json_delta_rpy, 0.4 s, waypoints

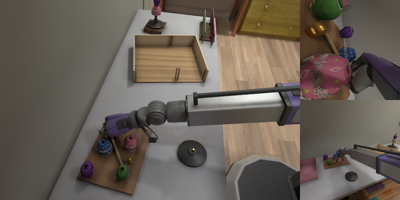R 939 59 31, 49 -33 -81, 77 59 22, 13, tips 16 33 121, 23 59 122, 6 62 123, -8 29 69, -16 31 60. Camera 745 486 730, 6 -66 -75, -99 -13 4

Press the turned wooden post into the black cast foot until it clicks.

{"arm": {"position": {"x": 0.4, "y": -2.2, "z": 13.6}, "grip": 0.00, "thumb": {"thumb_x": -1.0, "thumb_y": 10.0, "thumb_z": -3.0}, "index": {"index_x": -0.5, "index_y": -1.9, "index_z": -0.4}, "middle": {"middle_x": -0.8, "middle_y": -7.2, "middle_z": -2.8}, "ring": {"ring_x": 0.1, "ring_y": -0.3, "ring_z": -5.8}, "little": {"little_x": 0.6, "little_y": 0.5, "little_z": -1.3}}}
